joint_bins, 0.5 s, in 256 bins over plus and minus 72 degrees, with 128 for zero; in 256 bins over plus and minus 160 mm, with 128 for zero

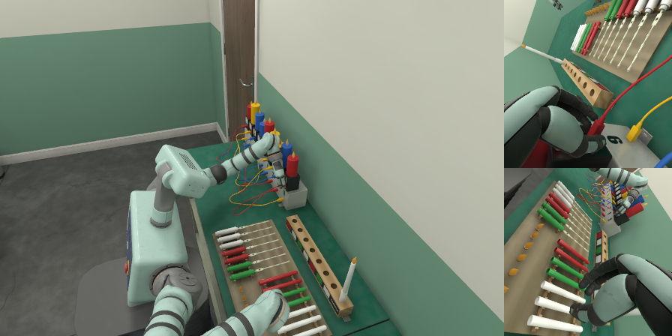R joints 76 136 -59 134 157 -53 -46, 380 -333 177, 17 -9 -98, 43 90 0, 21, tips 13 22 104, 20 56 105, 6 56 105. L joints 72 44 -4 72 127 -130 -27, 636 250 135, 26 -3 -97, 10 99 0, 20, tips 13 -23 104, 20 -56 105, 6 -55 105. Torso joints 128. Base. Camera 150 -776 1076, 25 76 -60, 95 -32 0

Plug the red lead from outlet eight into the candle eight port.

128 128 128 128 128 128 128 67 128 128 128 128 128 128 128 128 128 127 137 127 143 143 125 144 89 128 133 128 128 123 128 128 123 128 128 128 128 128
